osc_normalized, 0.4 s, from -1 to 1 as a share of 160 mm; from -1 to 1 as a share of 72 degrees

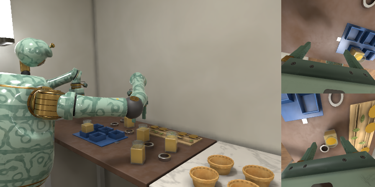R 577 -226 128, 0 0 -100, 100 6 0, 78. L 481 236 154, 0 -1 -100, 0 -100 1, 110. Base. Camera -269 -1011 435, 73 67 -14, 67 -74 -2

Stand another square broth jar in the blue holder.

[0.044, -0.091, -0.054, 0.004, 0.003, 0.007, -0.42, 0.000, 0.000, 0.000, 0.000, 0.000, 0.000, -1.00, 0.000, 0.000, 0.000]
